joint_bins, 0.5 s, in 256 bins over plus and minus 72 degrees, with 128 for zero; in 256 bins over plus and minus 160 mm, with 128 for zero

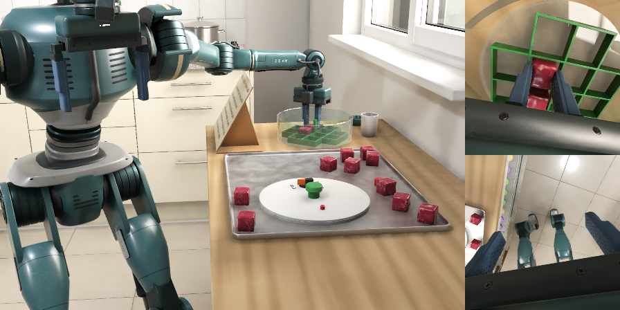R joints 119 25 -98 84 -64 98 -121, 471 -95 327, 0 0 -100, 0 -100 0, 110. L joints 115 130 -103 60 -106 87 -137, -21 763 38, 1 0 -100, 93 36 1, 28. Torso joints 372. Base. Camera 1234 -374 492, -79 52 -31, 56 83 -2

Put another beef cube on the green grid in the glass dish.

128 128 128 128 128 128 128 255 128 128 128 128 128 128 128 87 128 128 128 128
